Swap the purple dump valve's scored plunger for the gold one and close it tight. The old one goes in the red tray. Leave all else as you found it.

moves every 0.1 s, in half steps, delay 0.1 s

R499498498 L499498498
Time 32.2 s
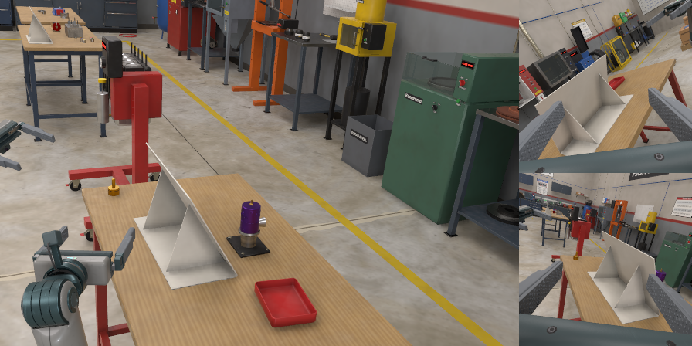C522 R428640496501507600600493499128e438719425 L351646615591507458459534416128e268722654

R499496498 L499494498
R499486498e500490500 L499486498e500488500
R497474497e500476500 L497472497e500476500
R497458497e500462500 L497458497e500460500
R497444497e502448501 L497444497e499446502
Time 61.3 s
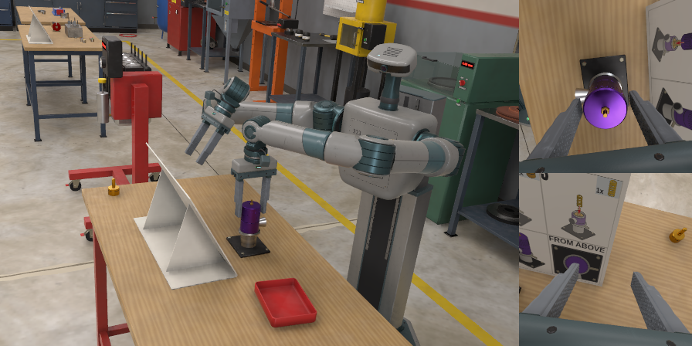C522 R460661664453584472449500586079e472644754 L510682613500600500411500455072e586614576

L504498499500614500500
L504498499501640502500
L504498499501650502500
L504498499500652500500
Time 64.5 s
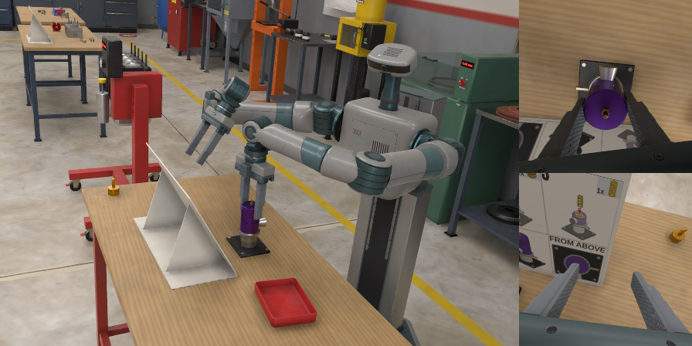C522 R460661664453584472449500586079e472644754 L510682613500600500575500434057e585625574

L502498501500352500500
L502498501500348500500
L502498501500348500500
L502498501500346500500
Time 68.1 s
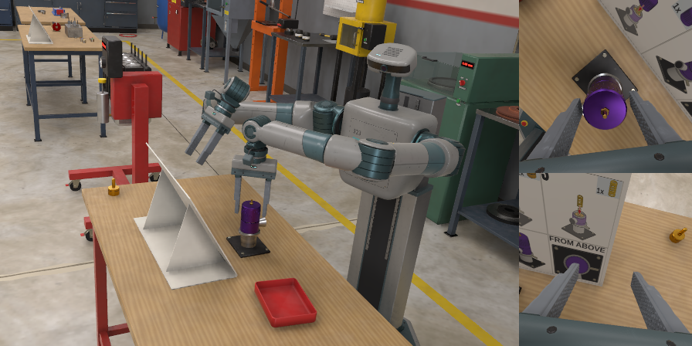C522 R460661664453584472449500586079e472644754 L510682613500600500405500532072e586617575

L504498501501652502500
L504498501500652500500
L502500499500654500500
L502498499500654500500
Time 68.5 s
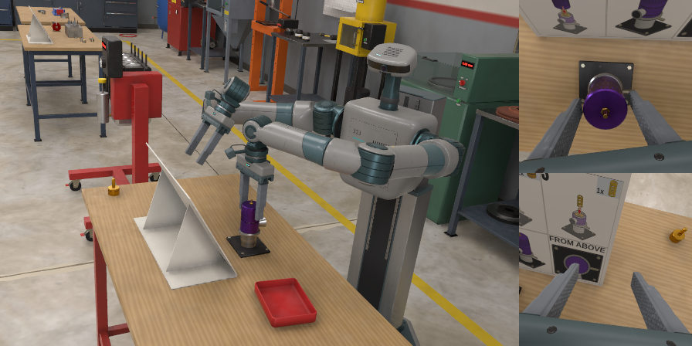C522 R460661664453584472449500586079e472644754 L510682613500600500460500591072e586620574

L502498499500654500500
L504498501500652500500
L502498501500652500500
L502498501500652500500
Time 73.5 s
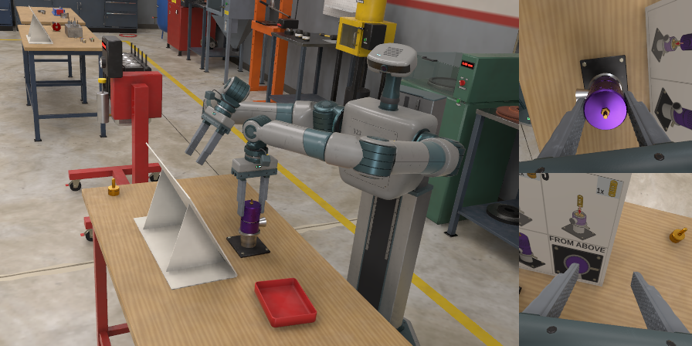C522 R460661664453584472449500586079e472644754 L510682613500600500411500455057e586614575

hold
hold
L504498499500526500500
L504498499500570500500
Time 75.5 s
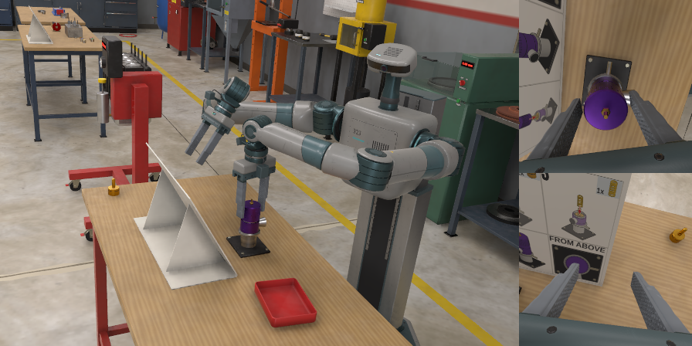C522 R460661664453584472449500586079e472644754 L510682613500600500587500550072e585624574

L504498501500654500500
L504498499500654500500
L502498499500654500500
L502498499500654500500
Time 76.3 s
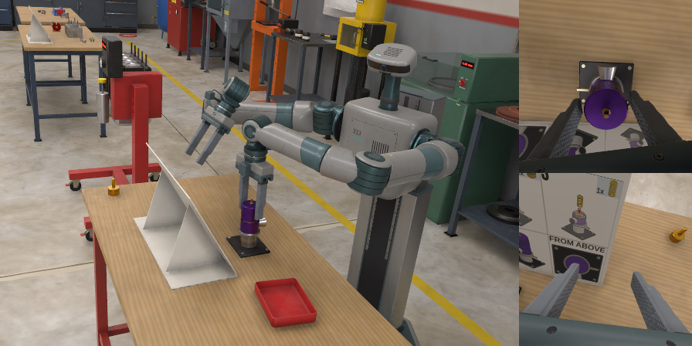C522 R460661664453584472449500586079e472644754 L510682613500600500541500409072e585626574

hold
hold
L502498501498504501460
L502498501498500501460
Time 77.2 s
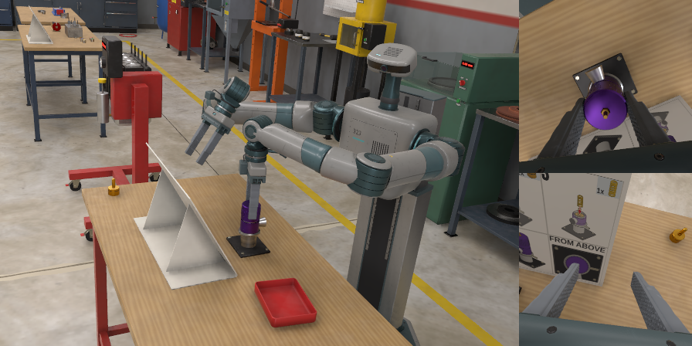C522 R460661664453584472449500586079e472644754 L510682613500600500520500402057e585626574

L502498501500360500500
L502498501500352500500
L502498501500348500500
L502498501500348500500
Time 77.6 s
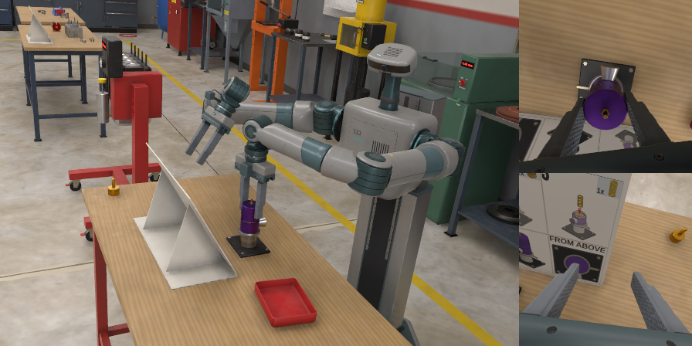C522 R460661664453584472449500586079e472644754 L510682613500600500580500441057e585625574

L502498501500346500500
L502498501500346500500
L502498501500346500500
L502498501500346500500
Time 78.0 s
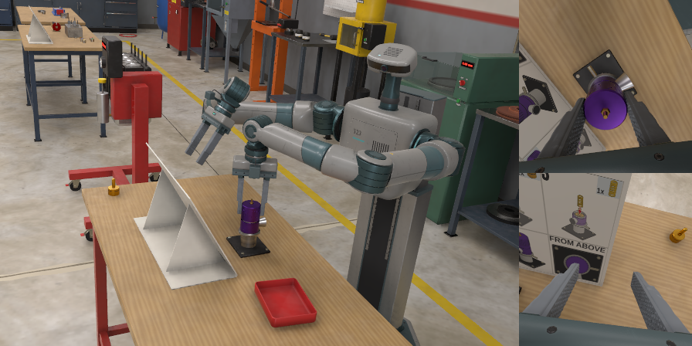C522 R460661664453584472449500586079e472644754 L510682613500600500598500520057e585624574

L502498501500348500500e497486505
L502498501500348500500
L502496501500348500500
L502496501500346500500
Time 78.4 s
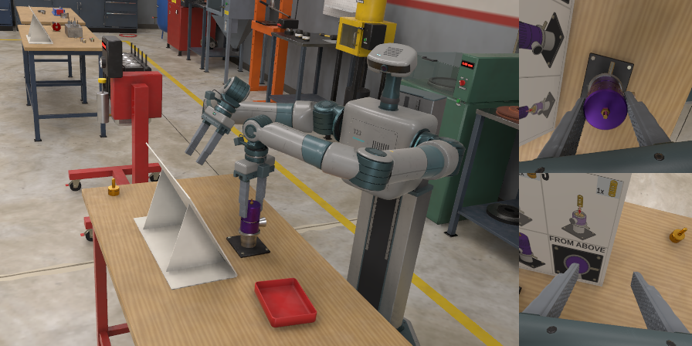C522 R460661664453584472449500586079e472644754 L510682613500600500551500586057e585622574

L502496501500346500500
L502494501500346500500
L502494501500346500500
L502492501500346500500
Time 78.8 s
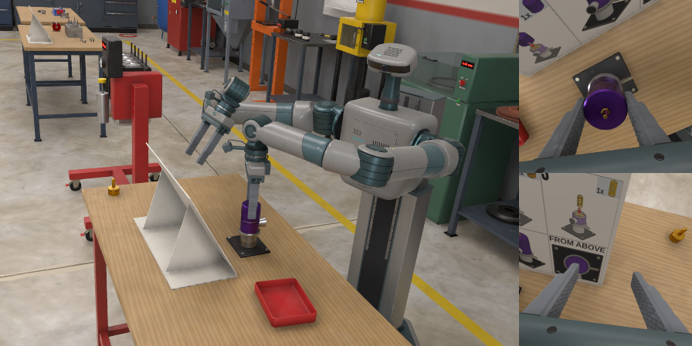C522 R460661664453584472449500586079e472644754 L510682613500600500470500595057e586620575

L502492501500346500500
L502490501500348500500
L502490501500348500500
L502490501500348500500
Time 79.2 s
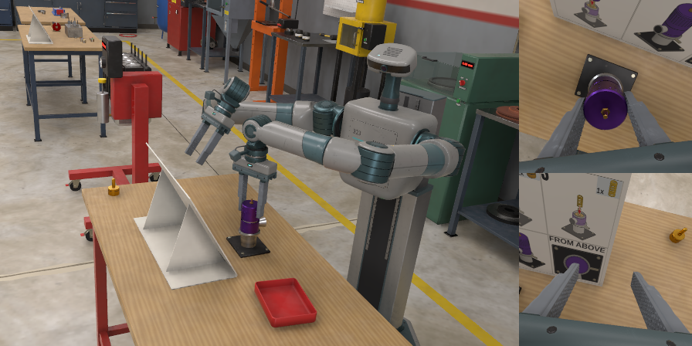C522 R460661664453584472449500586079e472644754 L510682613500600500409500541057e586617575

L502490501500346500500
L502490501500372500500
L502490501500416500500
L504498499
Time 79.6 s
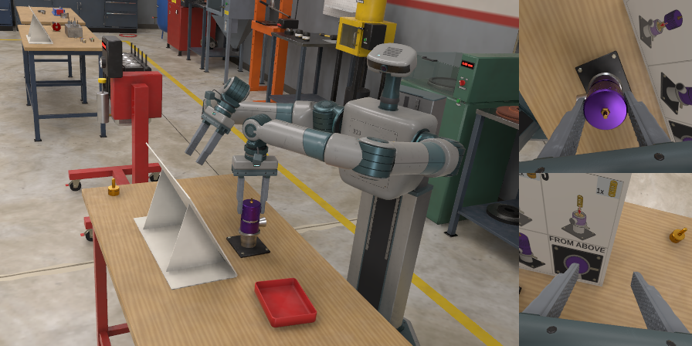C522 R460661664453584472449500586079e472644754 L510680613500600500406500465057e586614575

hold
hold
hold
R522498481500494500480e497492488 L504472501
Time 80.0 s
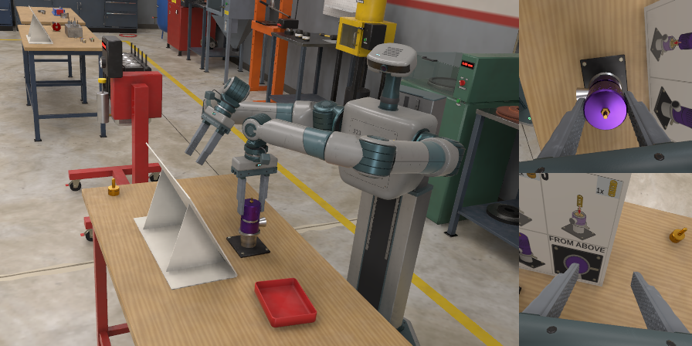C522 R460661664453584472449500586079e472644754 L510681613500600500410500455057e586614575

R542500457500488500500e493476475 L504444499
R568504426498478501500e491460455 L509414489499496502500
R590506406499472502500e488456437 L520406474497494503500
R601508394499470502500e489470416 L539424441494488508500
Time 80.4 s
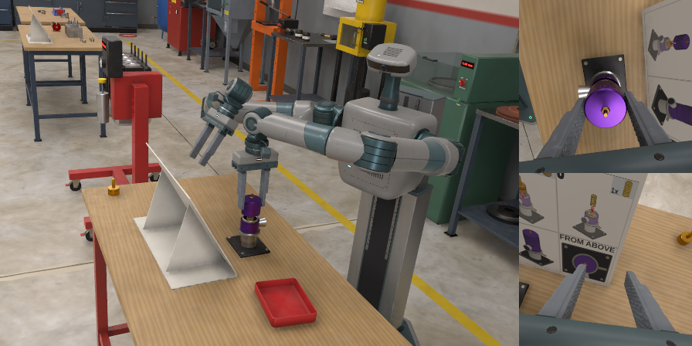C522 R466662657455584469443500582059e471639749 L510672612500600500411500455059e588608575

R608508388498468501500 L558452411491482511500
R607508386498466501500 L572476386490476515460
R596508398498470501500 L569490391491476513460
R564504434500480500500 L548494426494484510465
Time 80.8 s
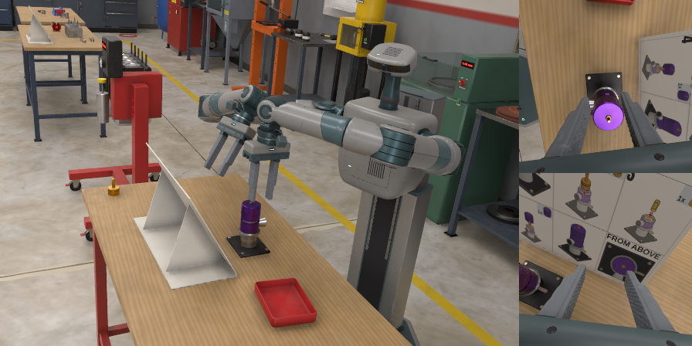C522 R482663639460583461430500571059e470638732 L518665598494600495416492447020e602604565

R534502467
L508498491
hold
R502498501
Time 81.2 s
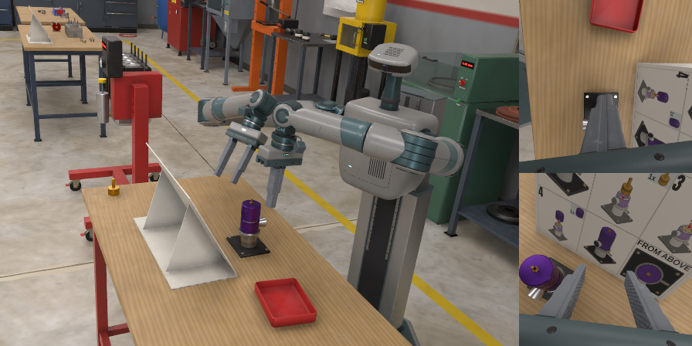C522 R488664633463583458425500567059e470638727 L522664592491599493419488442000e606604562

hold
R501498502 L501498504500500500540
R490496517 L492498517501504498540
R475494536 L481498537503508497540
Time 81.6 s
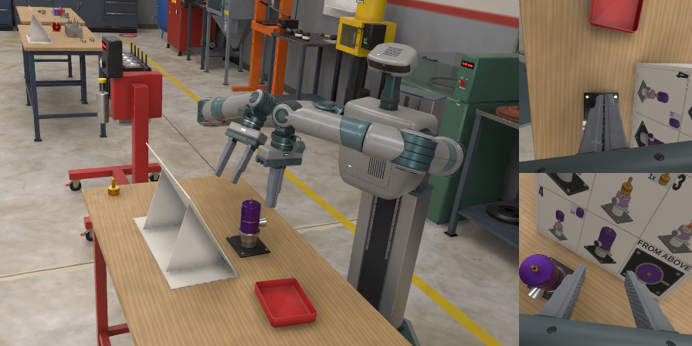C522 R488664633463583458425500566059e470638728 L522664592491599493419488442031e606604563

R458490558 L467500559506512492540
R449488569 L457502577507516490530
R452486566 L452506586507518490500
R463490552 L453510584507518490500
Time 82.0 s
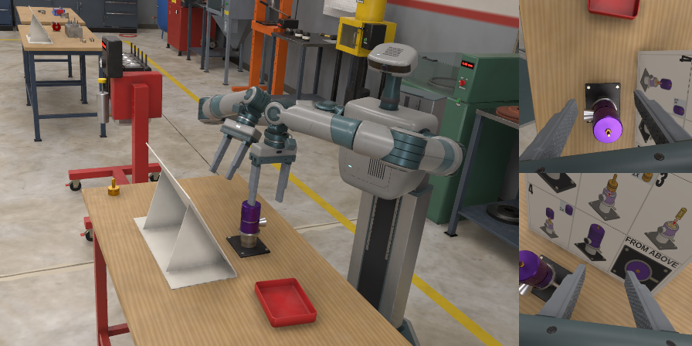C522 R481663641463583458425500566059e470638741 L517665601495600496415494448086e596605570

R480492531 L461512569506514492500
L475512551505510495500
L487508529503506497500
hold
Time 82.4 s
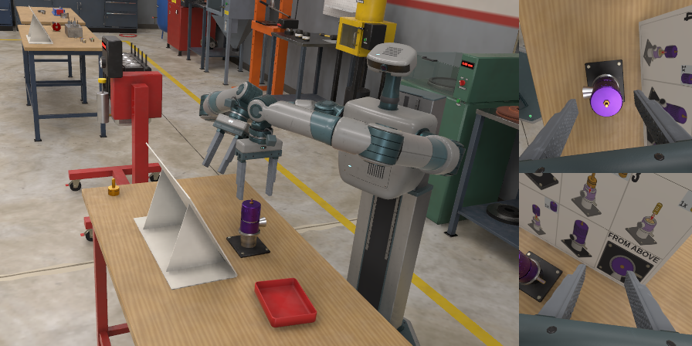C522 R477662647463583458425500566059e470638746 L510667612500600500411500454086e588606577

hold
R502498501
L502498501
hold
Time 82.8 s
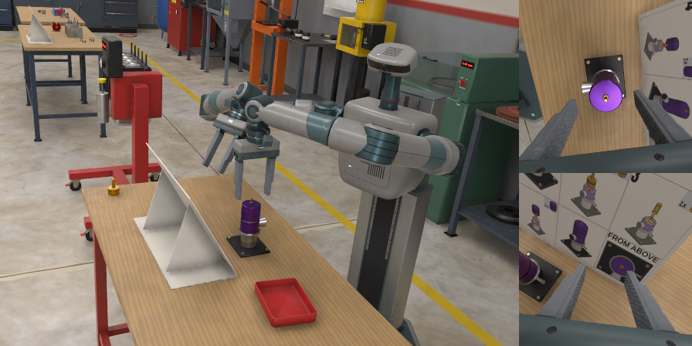C522 R477662647463583458425500566059e470638746 L510667613500600500411500455086e587607577

hold
L502510499500506500492
L502524501500514500500
L502538501500522500500
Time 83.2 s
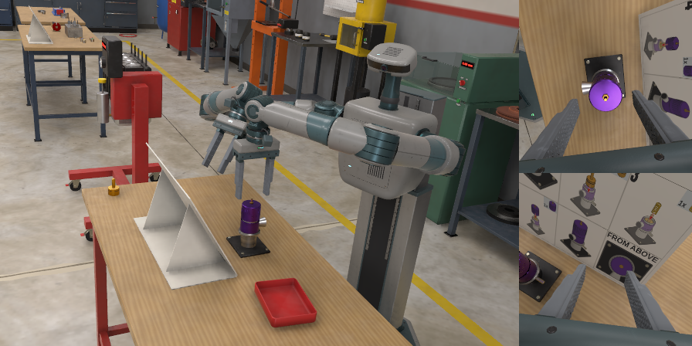C522 R477662647463583458425500566059e470638746 L510668613500600500410500456078e587607577

L502546501500528500500
L502550501501530502500
L502552501501530502500
L502546501501526502500
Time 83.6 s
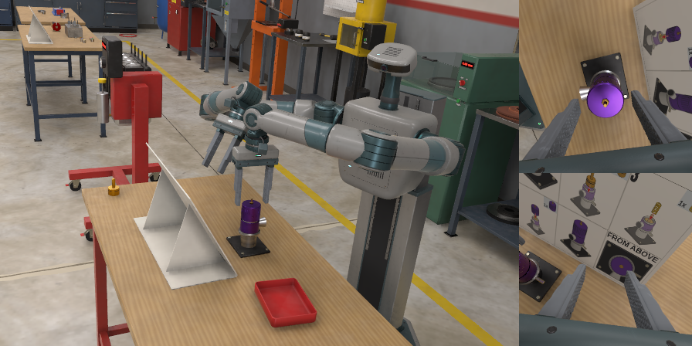C522 R477662647463583458425500566059e470638746 L510675613500600500405500470078e586612576

L504538501500522500500
L502524501
hold
hold
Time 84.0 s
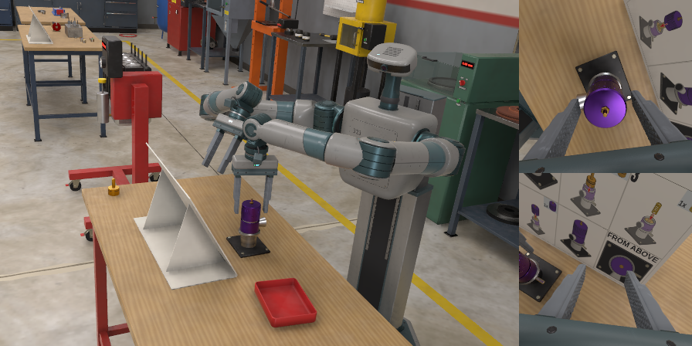C522 R477662647463583458425500566059e470638746 L510681613500600500402500481078e586616575

L504500501500502500460
L504498501500500500460
L504498499500500500460
L502498499500500500490
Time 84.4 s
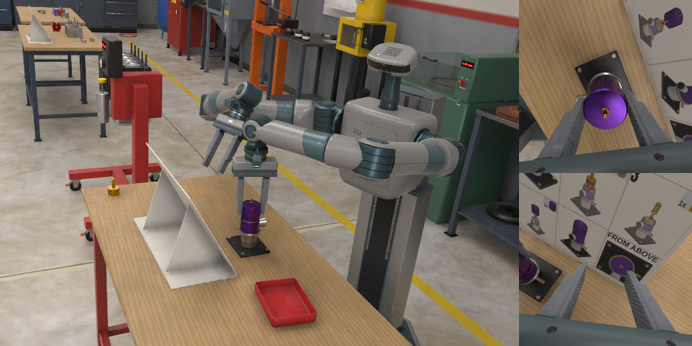C522 R477662647463583458425500566059e470638746 L510682613500600500402500481057e586616575

L502498499500498500490
L502496499500484500490
L502494499500470500500
L502492499500456500500
L502490499500450500500
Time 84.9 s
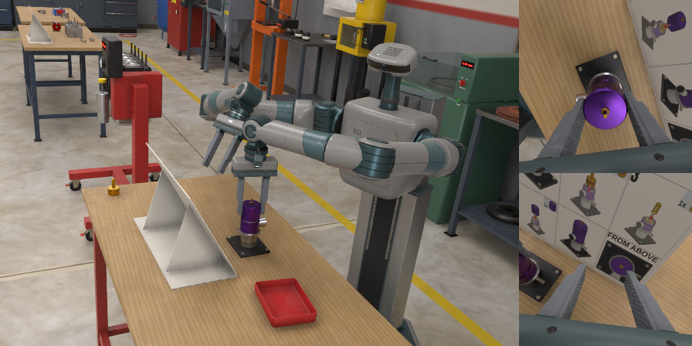C522 R477662647463583458425500566059e470638746 L510682613500600500404500472057e586615575

L502490501500458500500
hold
hold
hold
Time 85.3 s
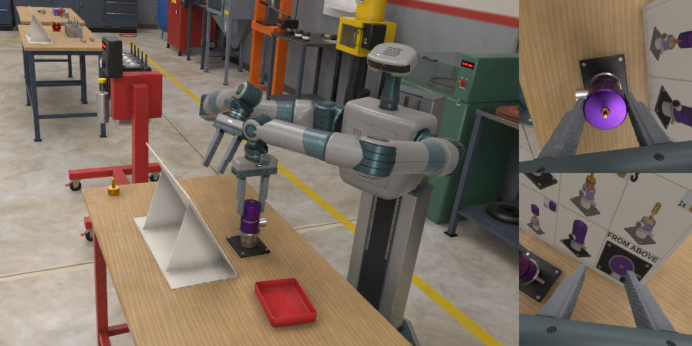C522 R477662647463583458425500566059e470638746 L510681613500600500411500455057e586614575

hold
L504472501
R505498496 L504444499
R518500484500496500500 L509414489499498502500
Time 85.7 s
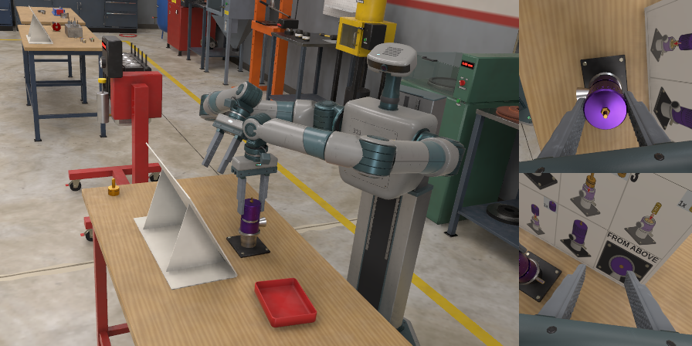C522 R477662647463583458425500566059e470638746 L510678613500600500411500455057e586613575

R534500467500494500500 L520406474497494505500
R554504443501488502500 L541426439494488508500
R569508422501486502500e495500410 L559452408493482510500
R580510409499482502500 L573478384489476513500
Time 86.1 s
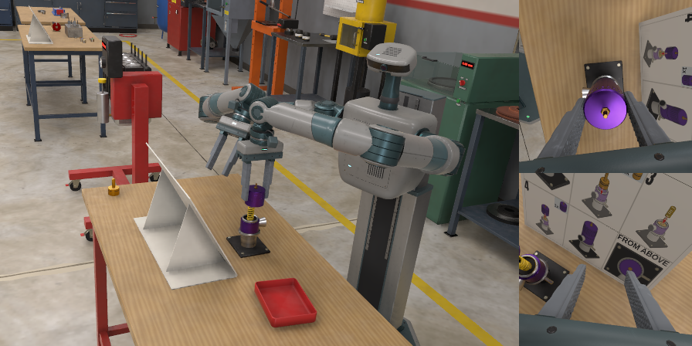C522 R483663640465583457422500563059e470639737 L514666606496600497413496451057e594605571

R587510403498482501500 L578490374490474515500
R587514404498482501500 L580494373488474516500
R585516405498482501500 L581494375488474516500
R583526410498484501500 L581494375488474516500
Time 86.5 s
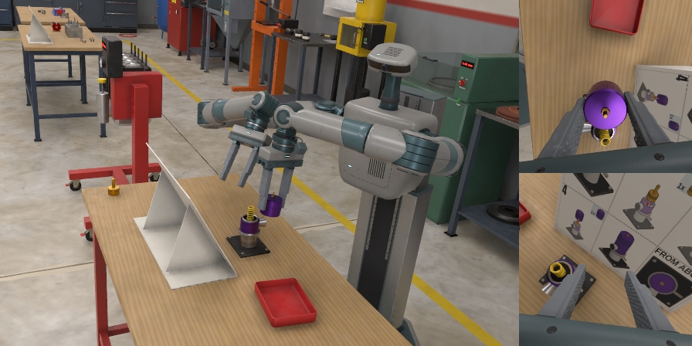C522 R496665624469583453416500555059e470640720 L526665586488599490422485439057e612604559

R578532415498486501500 L580496373488472516500
R566534431500490500500 L580496371488472516500
R550528448500492500500 L580494373488474516500
R529518469 L580494373487474514500
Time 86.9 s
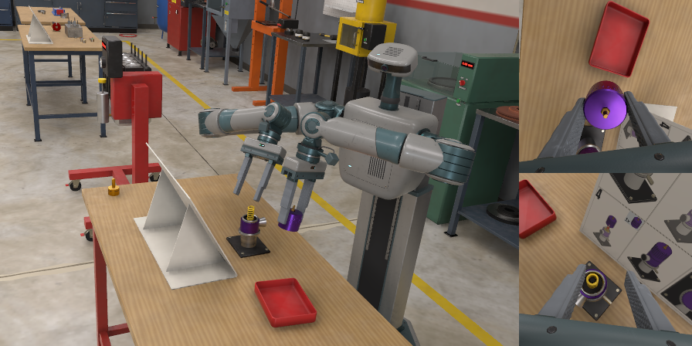C522 R507671612472583451413500549059e473643705 L538664565482597482434474430057e631606550

R515508485 L580492373487474514500e610516469
L580494373488472516500e609516475
L580494373488474516500e609518480
L581494375488474516500e608520484
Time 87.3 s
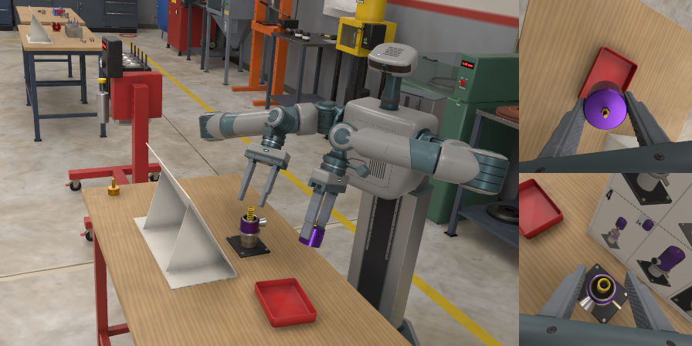C522 R509672610473583451412500548059e474644703 L551664545477593473447464423057e649608546

L582492373488474516500
L580492373488472516500
L580492373488472516500
L579494376488472516500
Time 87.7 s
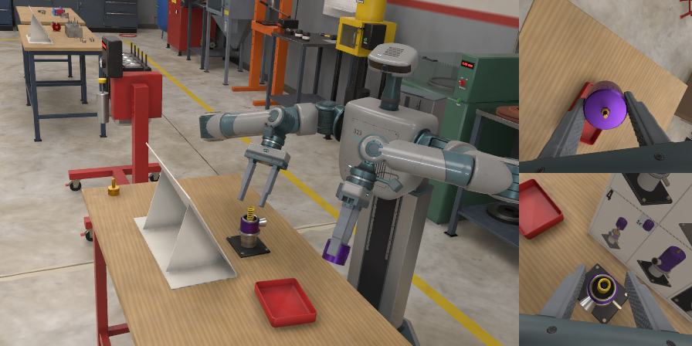C522 R509672610473582451412500548059e474644703 L564663525474589464462456419057e666612544

L578492380487474514500e579528500
L567494400489478512500e563520503
R501498504 L553494423490484509500e547514503
L532494453493490506500e528508503
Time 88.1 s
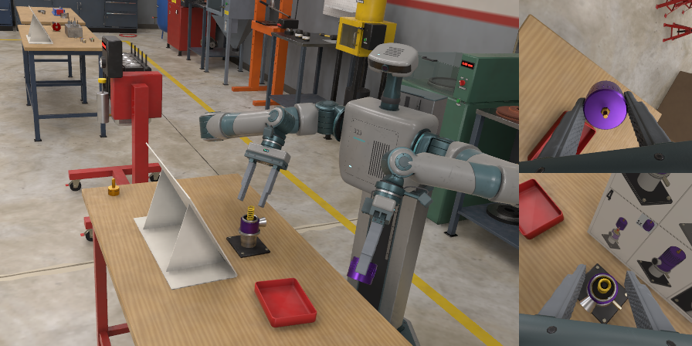C522 R509672610473583451412500548059e474644703 L575663507472585455476449418057e677616544

hold
hold
hold
hold
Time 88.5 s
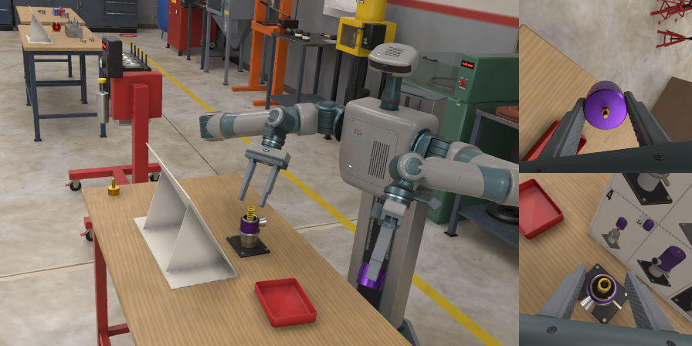C522 R509672610473583451412500548059e474644703 L577662504472584453478447418057e680616545

hold
hold
R499498504 L499496504
L497496505
R500498506
L497496505
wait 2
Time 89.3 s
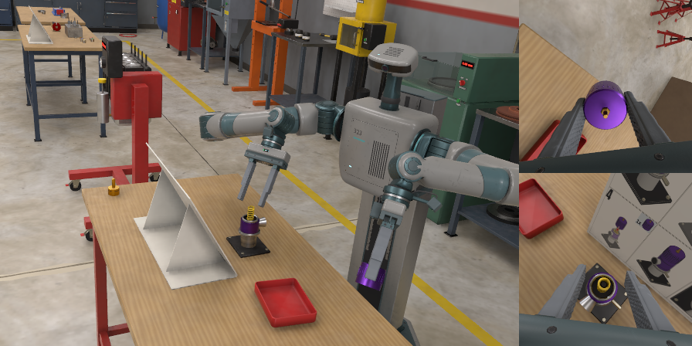C522 R509672611473583451412500548059e474644704 L576662504472584453478447418057e679616545

hold
R499522502500500500484
R499544504
R499560504
R499556504e501536512
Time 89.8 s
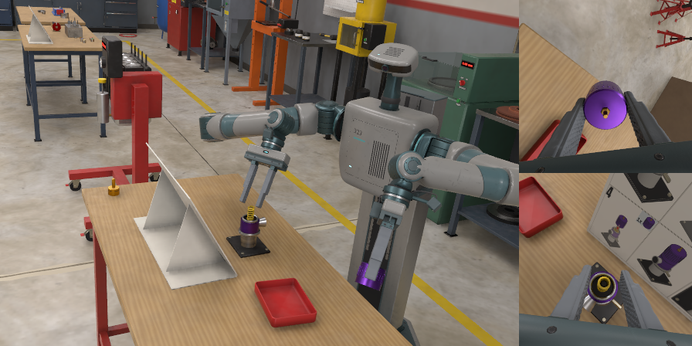C522 R509676611473583451412500548043e474647705 L576662504472584453478447418057e679616545

R501540504e499520511
Re500510506
R501506502
R501500502498500501460
